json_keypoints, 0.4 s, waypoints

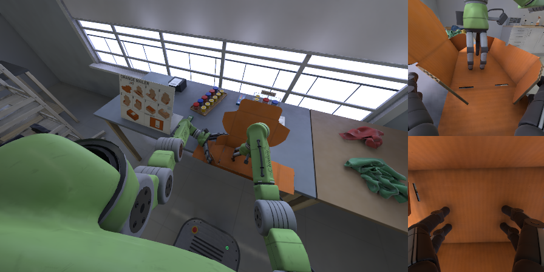R 528 -23 797, 1 0 -100, -2 100 0, 95, tips 18 -56 147, 18 55 146, -18 55 147, -18 -57 146. L 538 124 810, -10 -96 -24, -99 10 0, 126, tips 18 101 127, 18 -101 129, -18 -102 129, -18 102 129. Base. Camera 100 33 1488, 56 25 -79, 41 -91 0
{"right": {"points": [527.5, -23.8, 916.8, 529.7, -80.7, 796.6, 527.1, 33.8, 797.0], "thumb": [18.3, -55.6, 146.7], "index": [18.4, 54.9, 146.2], "middle": [-18.4, 55.2, 146.5], "ring": [-18.4, -56.5, 146.3]}, "left": {"points": [549.7, 239.6, 839.1, 465.1, 131.2, 810.0, 610.4, 116.3, 809.9], "thumb": [18.5, 101.1, 127.1], "index": [18.4, -101.5, 129.1], "middle": [-18.4, -102.4, 128.6], "ring": [-18.4, 102.0, 129.0]}, "base": [0.0, 0.0, 0.000]}

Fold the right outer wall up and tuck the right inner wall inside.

{"right": {"points": [526.0, -25.7, 908.3, 527.6, -81.8, 787.6, 525.2, 33.4, 789.0], "thumb": [17.8, -55.0, 146.7], "index": [18.4, 56.8, 147.2], "middle": [-18.4, 55.4, 146.7], "ring": [-18.4, -54.1, 147.2]}, "left": {"points": [533.5, 215.1, 837.7, 443.0, 111.5, 809.1, 587.2, 88.5, 808.7], "thumb": [18.5, 101.7, 126.7], "index": [18.4, -102.4, 129.1], "middle": [-18.4, -102.6, 129.1], "ring": [-18.4, 102.3, 128.8]}, "base": [0.4, -0.7, 0.000]}
